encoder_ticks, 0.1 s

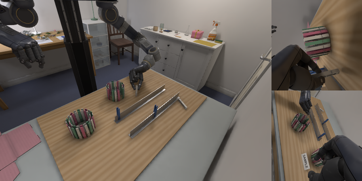R joints 68 93 -73 110 115 -71 -26, 404 -168 250, 0 0 -100, 36 93 0, 14, tips 15 26 124, 15 68 125, 7 44 74, -10 41 66, -21 39 59. L joints 93 53 -97 96 114 -61 -143, 458 234 70, 76 -31 -57, 35 94 -5, 0, tips 17 -35 125, 16 -55 126, 7 -44 67, -10 -42 59, -21 -41 54. Torso joints 603. Base. Camera 942 -14 473, -70 36 -61, 42 90 4
2819,3110,1213,3294,3354,1244,1752,14,15,26,124,15,68,125,7,44,74,-10,41,66,-21,39,59,3102,2646,950,3135,3347,1360,426,0,17,-35,125,16,-55,126,7,-44,67,-10,-42,59,-21,-41,54,603,0,0,2048

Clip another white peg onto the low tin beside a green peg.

2820,3110,1214,3294,3355,1244,1753,15,15,27,124,14,68,125,6,44,74,-10,41,65,-21,39,59,3104,2640,942,3127,3344,1361,416,0,17,-40,124,17,-50,124,7,-44,66,-10,-42,59,-21,-41,54,603,0,0,2048
